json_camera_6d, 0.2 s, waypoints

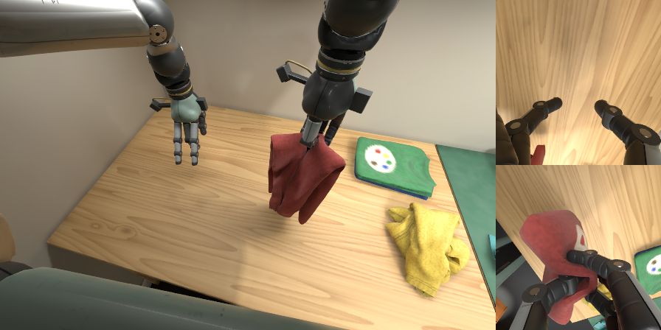R 127 -44 421, 0 62 78, 58 -64 50, 0, tips 0 2 140, 23 -5 141, 0 17 149, -23 -5 141. L -142 -81 629, 13 63 77, 17 -78 61, 41, tips 0 30 145, 23 -103 129, 0 -29 147, -23 -103 129. Base. Head 10 52. Camera 600, 0 -61 -79
{"right": {"position": [0.127, -0.044, 0.421], "rotation": [-0.813, -0.455, 0.363, 0.582, -0.638, 0.505], "gripper": 0.000, "thumb": [0.000, 0.002, 0.140], "index": [0.023, -0.005, 0.141], "middle": [0.000, 0.017, 0.149], "ring": [-0.023, -0.005, 0.141]}, "left": {"position": [-0.142, -0.081, 0.629], "rotation": [-0.976, -0.057, 0.208, 0.174, -0.776, 0.607], "gripper": 0.041, "thumb": [0.000, 0.030, 0.145], "index": [0.023, -0.103, 0.129], "middle": [0.000, -0.029, 0.147], "ring": [-0.023, -0.103, 0.129]}, "base": [0.000, 0.000, 0.000], "head": [0.173, 0.906]}

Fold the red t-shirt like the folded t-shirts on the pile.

{"right": {"position": [0.127, -0.044, 0.421], "rotation": [-0.813, -0.455, 0.363, 0.582, -0.637, 0.505], "gripper": 0.000, "thumb": [0.000, 0.019, 0.129], "index": [0.023, -0.006, 0.140], "middle": [0.000, -0.010, 0.138], "ring": [-0.023, -0.008, 0.140]}, "left": {"position": [-0.142, -0.082, 0.629], "rotation": [-0.977, -0.056, 0.207, 0.174, -0.770, 0.614], "gripper": 0.041, "thumb": [0.000, 0.030, 0.145], "index": [0.023, -0.103, 0.129], "middle": [0.000, -0.029, 0.147], "ring": [-0.023, -0.103, 0.129]}, "base": [0.000, 0.000, 0.000], "head": [0.172, 0.906]}
